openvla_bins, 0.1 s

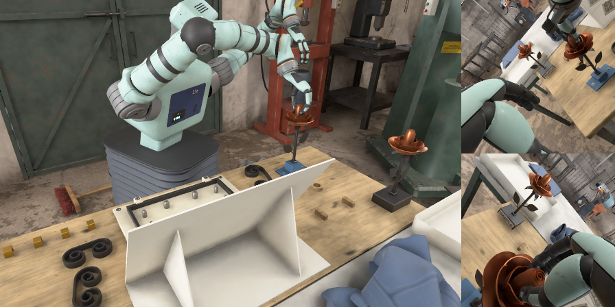R 218 -141 1013, -1 88 48, 60 38 -70, 17, tips 12 24 104, 18 54 106, 3 53 105. L 240 -354 1199, -1 88 47, -51 -41 76, 77, tips 13 6 104, 18 -84 105, 3 -84 105. Base. Camera 576, 1 -88 -47

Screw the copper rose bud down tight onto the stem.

128 128 128 127 150 139 6 128 125 129 128 130 128 128 128 128 128 128 128 128 128 128 246 128 128 128 128 128 128 128 128 128 128 128 128
